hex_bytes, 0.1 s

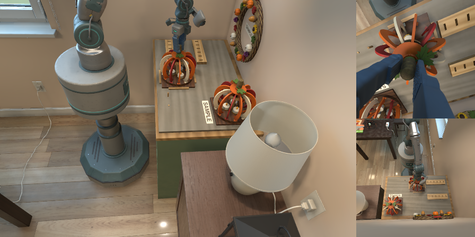R 57 724 1083, 1 100 0, 55 -1 83, 25. Base. Camera 1755, 5 77 63, 100 -6 0

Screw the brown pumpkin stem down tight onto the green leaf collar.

7F78018007FA7F38C5FFF800800800
